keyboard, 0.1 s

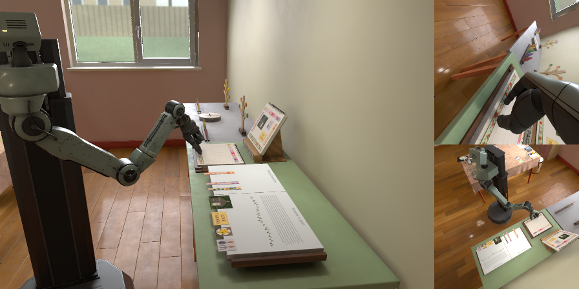R -82 554 1448, 52 84 -14, -1 18 98, 15, tips 19 32 149, 20 80 150, 8 52 89, -14 49 79. Base. Camera 559, 0 34 94, 100 -1 0

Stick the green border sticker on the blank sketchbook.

> a2 w16 z5
